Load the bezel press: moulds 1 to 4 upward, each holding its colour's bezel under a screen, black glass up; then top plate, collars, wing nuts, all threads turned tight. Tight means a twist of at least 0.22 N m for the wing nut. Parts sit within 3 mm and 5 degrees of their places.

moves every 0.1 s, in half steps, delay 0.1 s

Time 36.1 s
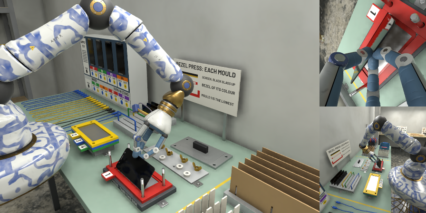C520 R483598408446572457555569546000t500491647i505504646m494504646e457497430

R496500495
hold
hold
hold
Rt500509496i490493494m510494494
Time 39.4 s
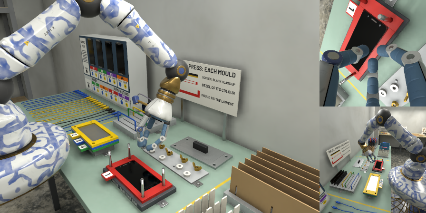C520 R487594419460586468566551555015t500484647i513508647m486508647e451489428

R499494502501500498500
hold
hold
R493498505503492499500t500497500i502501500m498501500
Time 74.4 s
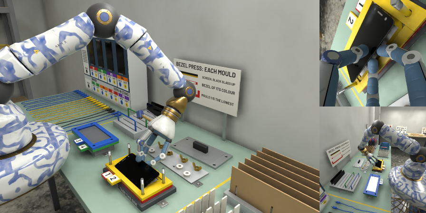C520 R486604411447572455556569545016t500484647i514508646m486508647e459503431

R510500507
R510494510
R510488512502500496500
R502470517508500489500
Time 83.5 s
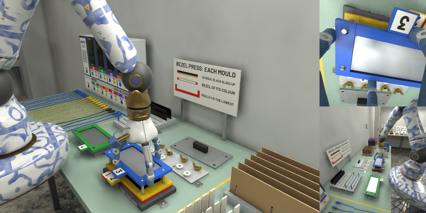C520 R486598392500600500460500592118t500434649i559532648m440533648e438469392

hold
R500498500
hold
R500500500
R500510500
R500522500499500502500
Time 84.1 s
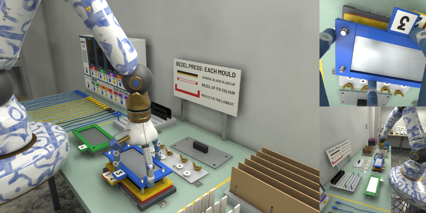C520 R487599392500600500460500592118t500434649i559532648m440533648e439470392

R500528500
R499526502
R498518499
R498510499
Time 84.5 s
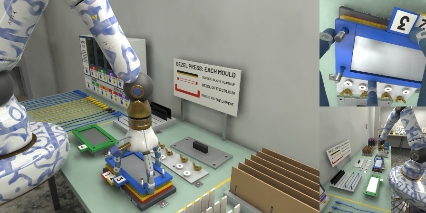C520 R487604392499600500460500592118t500434649i559532648m440533648e443473393

hold
R500500500i475492501m525492501
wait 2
R500502500t500506501i487496502m513496502
Rt500499500i500499500m500499500
Ri501500500m499500500
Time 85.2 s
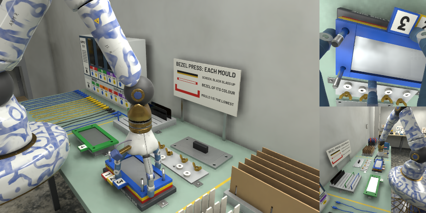C520 R487606392499600500460500592118t500434649i559533648m440534648e444474392

Rt500498500i501501500m499501500
Rt500498500i501501500m499501500
Rt500497500i502501500m499501500
Rt500497500i503502501m498502501
Ri504502501
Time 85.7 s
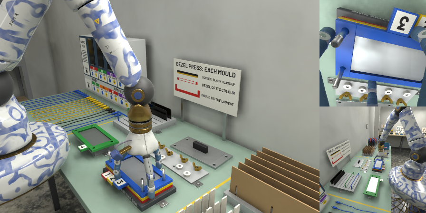C520 R487606392499600500460500592127t500429648i562534648m436536648e444474392

Rm501500500
Rm503498500
R500492500
R500478500
R498460504i498499500
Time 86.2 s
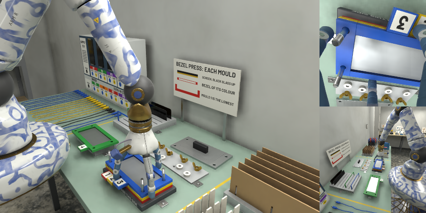C520 R487605392499600500460500592129t500428648i565536649m438535648e444473392

R498444512t500498500i498500500m499501500
R500446516t500497499i500501499m498502499
R501464512i502502498m497502498
R500484504i502502498
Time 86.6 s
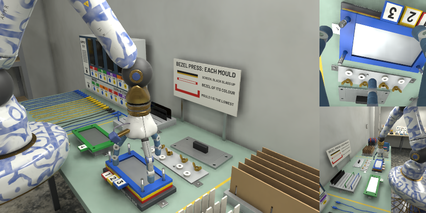C520 R486594394500600500460500592130t500426648i564536648m437536648e436468393

R500494500t500499499m498502499
Rt500499499
hold
hold
R494488520500508500500t500506500i495498500m505497500
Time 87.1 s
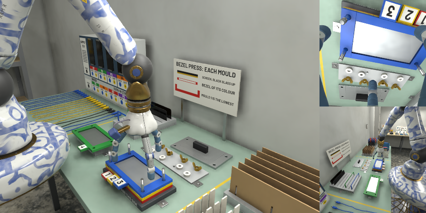C520 R486593394499600500460500592135t500425647i565537647m434538647e435467394

R488478544500516500500t500512500i490495500m510494500
R480482571500526500500t500512500i490494500m510494500
R474492591500534500500i490494500m510494500
R471500598500538500500t500504500i490494500m510494500
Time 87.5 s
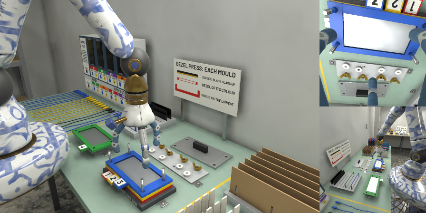C520 R484590403500600500471500596115t500435647i557533647m443533647e431465398

R472500600500538500500t500504500i490494500m510494500
R472498600500538500500t500506500i490494500m510494500
R472498599502538501500t500508500i490494500m510494500
R472498599502538501500t500508500i490494500m510494500
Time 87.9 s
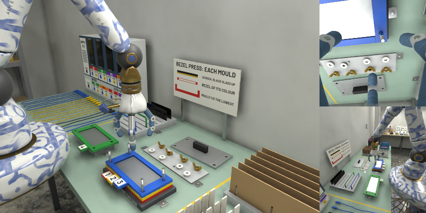C520 R478590425500600499499501600092t500441647i545526647m455526647e428464408

R472500599500538500500t500508500i490494500m510494500
R472500600500540500500t500508500i489494500m511494500
R472498599502540501500t500510500i489494500m511494500
R472498599502538501500t500512500i489494500m511494500
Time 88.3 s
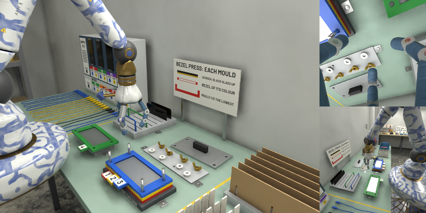C520 R472589447500600499528501596067t500452647i533519647m467519647e426466419

R472498599500538500500t500512500i489494500m511494500
R472500600501538498500t500513500i489494500m511494500
R472500600503538499500t500513500i495497500m507496500
R472500599502538501500t500513500i495497500m505497500
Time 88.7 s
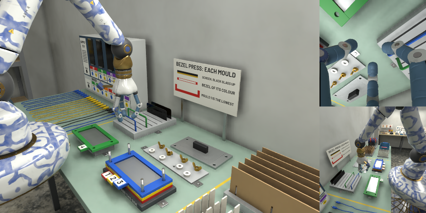C520 R466589469500600499554501584037t500467647i520512647m480512647e423469430

R474498595500536500500t500513500i496498500m504498500
R478498579501530498500t500504498i492495497m507496497
R484500555503522499500t500502499i498499499m502499499
R493500526502512501500t500503499i497498499m503498499
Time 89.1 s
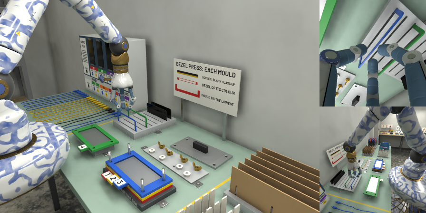C520 R460589489500600499574500567017t500482647i514508647m486508647e420474441

R500500509t500510497i491495495m509495495
Rt500500501i502501501m498501501
Rt500499500i500499500m500500501
Rt500497502i506503503m494503503
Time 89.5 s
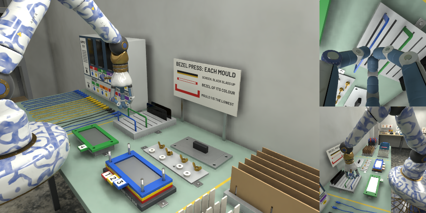C520 R459589492500600500577500563005t500487645i508505644m492505644e420475443

hold
R501512498
R506538494
R507548495
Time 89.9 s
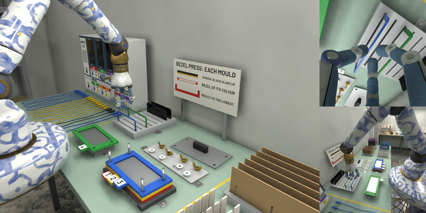C520 R459590492500600500577500563015t500484647i513507646m487507646e420475443

R504534497
R499516497
hold
hold
